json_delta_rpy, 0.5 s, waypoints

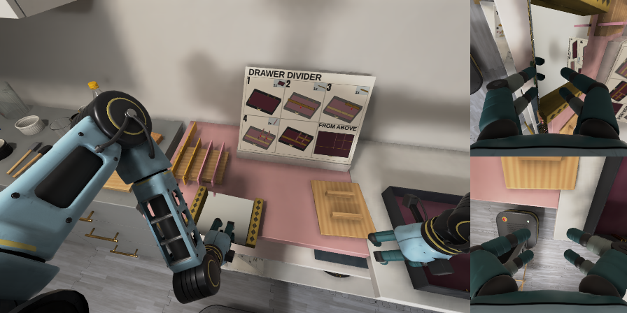R 326 -317 127, 8 1 -100, 11 -99 0, 46, tips 19 -31 115, 19 32 115, -19 31 115, -19 -31 115. L 336 82 27, 65 -5 -76, 75 -6 65, 35, tips 18 25 131, 19 -26 131, -19 -25 131, -19 26 131. Base. Head 10 49. Camera 130 12 620, 65 11 -75, 17 -99 0

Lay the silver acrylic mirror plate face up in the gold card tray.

{"right": {"position": {"x": -0.1, "y": 0.1, "z": 0.1}, "grip": 0.41, "thumb": {"thumb_x": 0.0, "thumb_y": 0.0, "thumb_z": 0.1}, "index": {"index_x": 0.0, "index_y": 0.6, "index_z": -0.2}, "middle": {"middle_x": 0.0, "middle_y": -0.3, "middle_z": -0.1}, "ring": {"ring_x": 0.0, "ring_y": -0.7, "ring_z": -0.1}}, "left": {"position": {"x": -9.1, "y": 0.9, "z": 57.0}, "rotation": {"roll": 1.3, "pitch": 12.3, "yaw": 1.1}, "grip": 0.32, "thumb": {"thumb_x": 0.0, "thumb_y": -0.2, "thumb_z": -0.3}, "index": {"index_x": 0.0, "index_y": 0.2, "index_z": 0.0}, "middle": {"middle_x": 0.0, "middle_y": 0.1, "middle_z": -0.1}, "ring": {"ring_x": 0.0, "ring_y": 0.6, "ring_z": -0.2}}}
